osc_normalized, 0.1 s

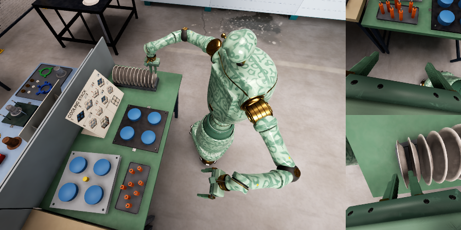R 454 -454 151, 4 9 -100, 89 -47 -1, 24. L 420 445 240, 58 -27 -76, -53 -84 -11, 110. Base. Camera 574 502 1127, -13 -47 -87, -95 30 -2

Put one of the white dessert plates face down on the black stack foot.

[0.002, -0.001, 0.003, 0.001, 0.005, -0.002, 1.00, 0.000, 0.000, 0.000, 0.000, 0.000, 0.000, -1.00, 0.000, 0.000, 0.000]
